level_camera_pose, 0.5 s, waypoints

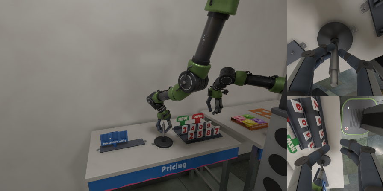R 418 344 825, 0 100 0, 26 0 -97, 23, tips 0 -21 145, 12 19 147, -12 19 147. L 123 504 880, -1 100 0, 93 1 -37, 9, tips 0 15 144, 12 -8 146, -12 -15 147. Base. Camera 1337, -1 27 96, 100 3 0
R604586456500600500526500403023t500500500i500500500m500500500 L531626470499600500593501463009t500500500i500500500m500500500 B500500500

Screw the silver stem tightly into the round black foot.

L530626471500600500557500582005t500496498i500501500
